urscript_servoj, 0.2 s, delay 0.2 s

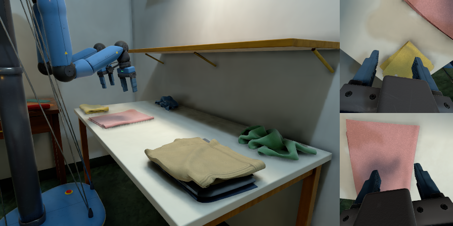R joints -15 -4 120 -3 -106 -6, 426 -132 175, 17 0 -99, 34 -94 6, 66. L joints -18 -10 125 -3 -106 -43, 386 129 175, 17 0 -99, -85 -50 -15, 66. Torso joints 772. Base. Camera -37 -1271 350, 52 82 -25, 84 -54 0
servoj([-0.2694, -0.0655, 2.0880, -0.0467, -1.8522, -0.0994]) # right
rq_move(75) # right
servoj([-0.3186, -0.1683, 2.1869, -0.0588, -1.8533, -0.7474]) # left
rq_move(75) # left
set_torso([0.772])
set_base([0.000, 0.000, 0.0000])

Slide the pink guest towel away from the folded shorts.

servoj([-0.2679, -0.0634, 2.0838, -0.0464, -1.8502, -0.1005]) # right
servoj([-0.3180, -0.1655, 2.1828, -0.0586, -1.8525, -0.7479]) # left
set_base([-0.002, 0.000, 0.0000])
